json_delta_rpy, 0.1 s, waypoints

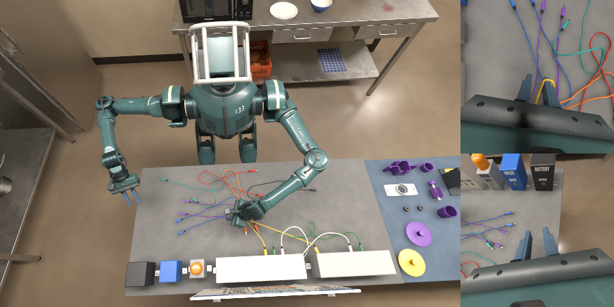R 413 -411 176, 61 19 -77, 29 -96 0, 23. L 474 -7 77, -12 -51 -85, -97 25 -1, 22. Base. Camera 703 10 1159, -45 0 -89, 6 100 -2

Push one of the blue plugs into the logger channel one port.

{"right": {"position": {"x": -1.5, "y": -1.3, "z": 0.3}, "rotation": {"roll": 0.1, "pitch": 0.1, "yaw": 0.6}}, "left": {"position": {"x": -4.3, "y": -8.5, "z": 0.7}, "rotation": {"roll": -0.7, "pitch": 0.3, "yaw": -0.1}}, "base": {"forward": -0.2, "left": -0.3, "turn_left": 0.0}}
